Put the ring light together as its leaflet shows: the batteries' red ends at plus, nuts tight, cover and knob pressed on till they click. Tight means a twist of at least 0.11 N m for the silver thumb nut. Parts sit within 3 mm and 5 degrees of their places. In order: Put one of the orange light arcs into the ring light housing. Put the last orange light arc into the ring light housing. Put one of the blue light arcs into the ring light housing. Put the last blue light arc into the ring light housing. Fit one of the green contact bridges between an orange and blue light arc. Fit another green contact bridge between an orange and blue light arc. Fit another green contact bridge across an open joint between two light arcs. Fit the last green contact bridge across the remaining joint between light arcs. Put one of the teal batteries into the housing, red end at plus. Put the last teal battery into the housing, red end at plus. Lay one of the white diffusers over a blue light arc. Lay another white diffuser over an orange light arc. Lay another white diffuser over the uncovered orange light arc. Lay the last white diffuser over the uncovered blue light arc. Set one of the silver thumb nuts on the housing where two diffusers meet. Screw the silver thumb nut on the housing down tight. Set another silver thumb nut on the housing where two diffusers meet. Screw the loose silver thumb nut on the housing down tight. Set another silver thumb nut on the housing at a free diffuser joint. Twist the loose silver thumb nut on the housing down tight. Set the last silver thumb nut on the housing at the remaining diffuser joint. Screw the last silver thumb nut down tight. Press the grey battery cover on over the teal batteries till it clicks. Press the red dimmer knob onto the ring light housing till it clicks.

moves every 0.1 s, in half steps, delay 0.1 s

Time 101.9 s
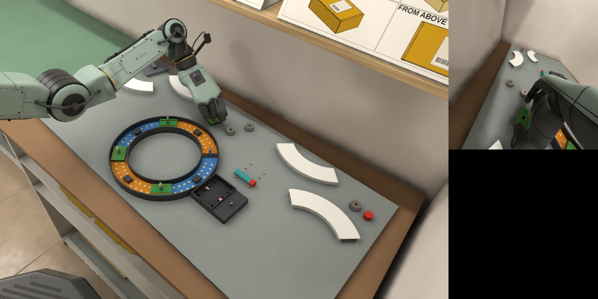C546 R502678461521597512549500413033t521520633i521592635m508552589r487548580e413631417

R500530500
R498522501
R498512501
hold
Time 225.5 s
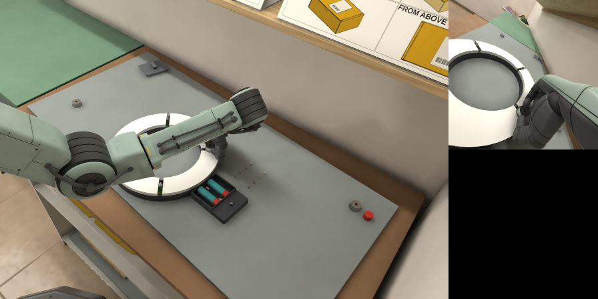C546 R500675421500600501456499590012t522532629i524575631m508552589r487548579e442624358

R501500497500538500500t501510496i501492495m500500496r500500496
R499500498499552498500t502511496i502490495m500500496
R499500498499562498500t501511496i502489495m500500496r500500496
R499500498500568500500m500500496r500500497
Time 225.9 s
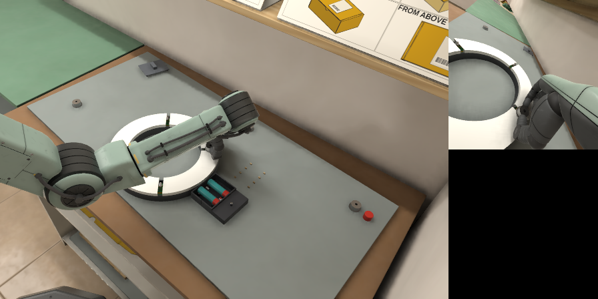C546 R501675421500600500480500598010t522535628i523576631m508552586r487548576e435629355

R499500498500568500500i502489495m500500496r500500497
R499500498500568500500m500500496r500501497
R499500498499568498500m500500496r500501497
R497500499499568498500
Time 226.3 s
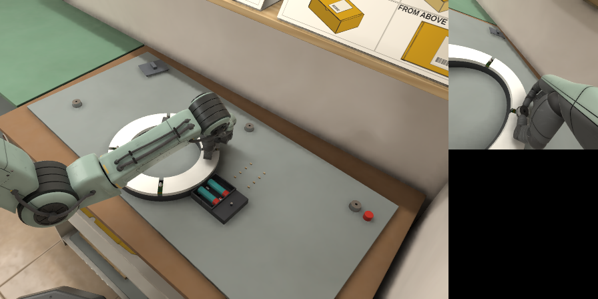C546 R501675420499600500538500593009t522535629i523575631m508552580r487549571e420638350

R497500499499566498500m500501497r500501497
R497500499500564500500
R497500499500564500500
R497500499497566499500m500501499r500502499
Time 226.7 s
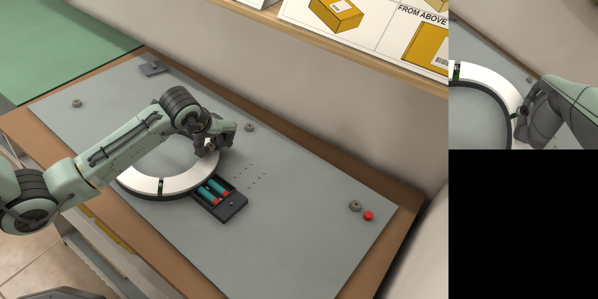C546 R501675420499600501578500563010t522535629i523576631m508553576r487550568e412641350

R497500499497566499500
R496500501498566501500
R496500501498566501500
R496500501498568501500
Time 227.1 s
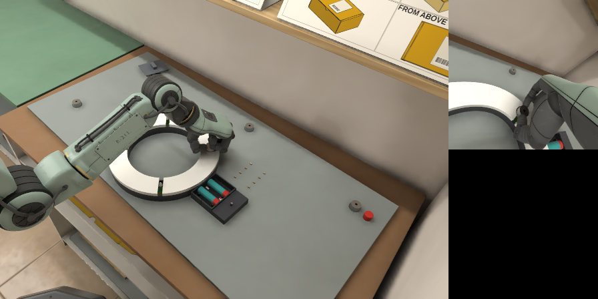C546 R501675419500600501599500517010t522535629i523576631m508554575r487552567e410640354

R496500501498568501500
R496500501498568501500
R496500501498568501500
R497500503498568501500
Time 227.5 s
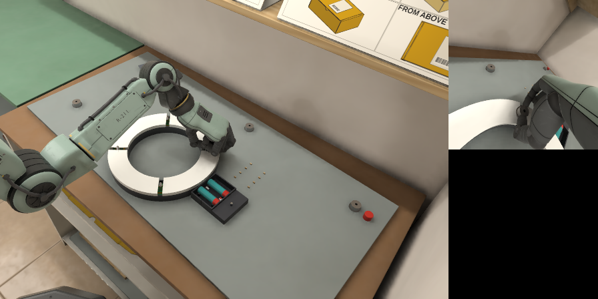C546 R500675419500600501594500465010t522535629i523576631m508554575r487552567e414636364

R497500503498568501500
R497500503499568503500
R499500503499568503500
R499500503498554501500
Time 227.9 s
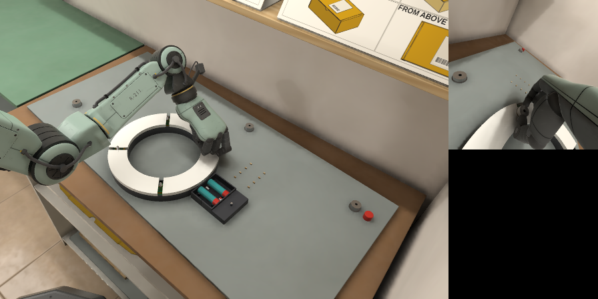C546 R499675419501600501569500427010t522535629i523576631m508554575r487552567e420630373

R499500503501538502500
R499500503501520502500
hold
hold
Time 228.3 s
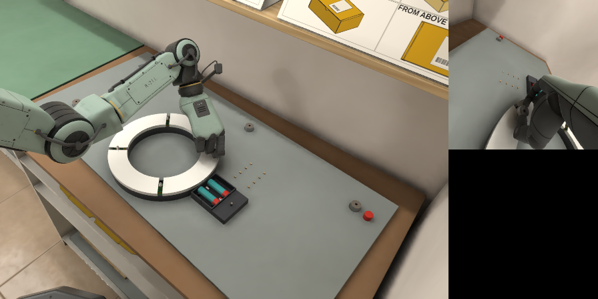C546 R499675419501600500543500410010t522535629i523576631m508554575r487552567e426623380

Rt501506498i501492497
R501500502501498502500t500501499i500498499
R501500502501496502500t500499500i500501500
R501500502500494500500
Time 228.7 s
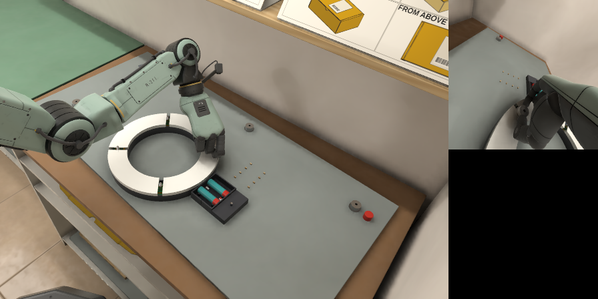C546 R499675419500600500545500411011t522535629i523577631m508554575r487552567e426623380

R502500499500480500500t500499500i500501500
R502500499500464500500t500498500i500501500
R501500497500448500500t500496500i500503500
R501500497500438500500t500497500i500503500m500500501r500499501
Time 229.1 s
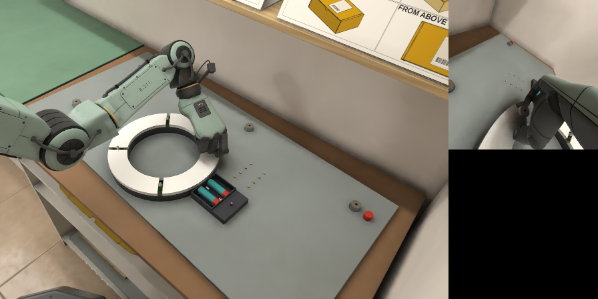C546 R500675420500600500567500425015t522532629i523578631m508554575r487552567e421629374

R501500497502434499500t500499500m500499506r500498506
R502500499502434499500t500501500i499501499m500498509r500497508
R502500499502434499500m500498509r500497508
R502500499502434499500i500500499m500500507r500499506
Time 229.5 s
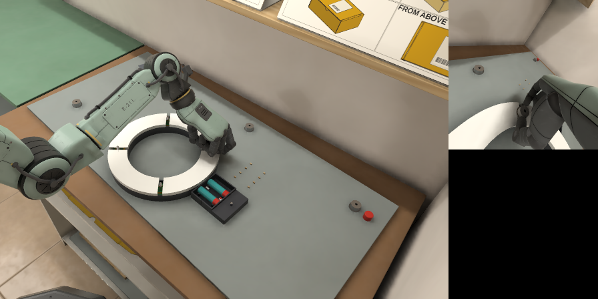C546 R500675419499600500595500468015t522532629i523581631m508552584r487549575e414637363

R502502499501434497500m500500505r500500504
R503502501502434499500
R501500502500434500500
R503500501502434499500
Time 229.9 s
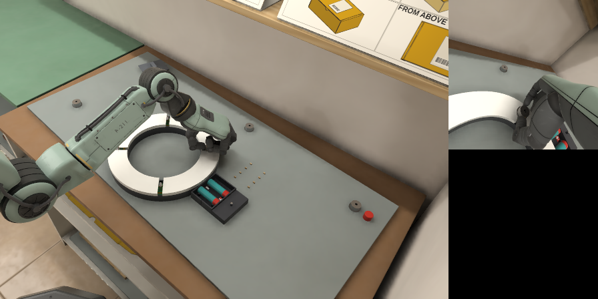C546 R500675420500600499598500519015t522532629i523580630m508552589r487549579e410640354

R503500501503434501500
R502500499503436501500
R500500500502436499500
R501502502501436502500
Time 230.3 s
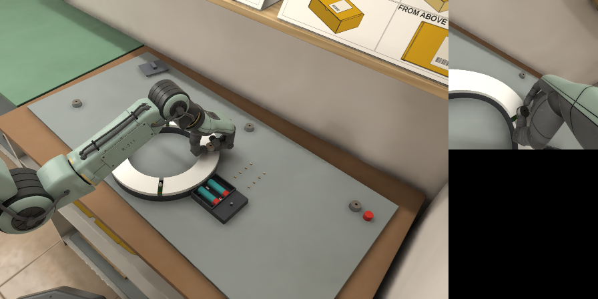C546 R501675420501600500577500564015t522532629i523580630m508552589r487549579e412641350

R501502504501436502500
R501500502501434502500
R501500502501434502500
R501500502501434502500
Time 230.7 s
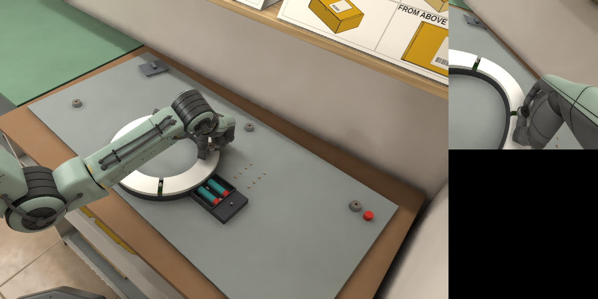C546 R501675420501600499536500593015t522532629i523580630m508552589r487549579e421638350

R501500502501434502500
R501498502501432504500
R499498503500432504500
R498500501499436503500
